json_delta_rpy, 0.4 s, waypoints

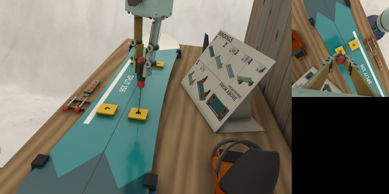R 25 -730 181, -3 2 -100, 58 81 0, 32. Base. Camera -765 -834 483, 88 10 -46, 14 -99 7

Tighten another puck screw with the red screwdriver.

{"arm": {"position": {"x": -2.0, "y": -1.5, "z": -1.0}, "rotation": {"roll": -0.6, "pitch": -0.4, "yaw": -22.0}, "grip": 0.13}, "base": {"forward": 0.0, "left": -0.1, "turn_left": 0.0}}
